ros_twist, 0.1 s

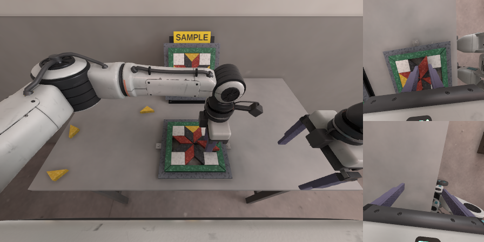R 300 -340 86, 0 0 -100, -100 0 0, 128. L 378 -95 57, 0 0 -100, -100 1 0, 32. Base. Head 0 53. Camera 145 0 495, 61 0 -79, 0 -100 0

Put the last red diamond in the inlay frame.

right_twist: {linear: {x: 0.000, y: 0.000, z: 0.000}, angular: {x: 0.00, y: 0.00, z: 0.00}}
right_gripper: {position: 0.128}
left_twist: {linear: {x: 0.000, y: 0.038, z: -0.023}, angular: {x: 0.00, y: 0.00, z: 0.09}}
left_gripper: {position: 0.000}
cmd_vel: {linear: {x: 0.000, y: 0.000}, angular: {z: 0.00}}
head: {pan: 0.00, tilt: 0.00}
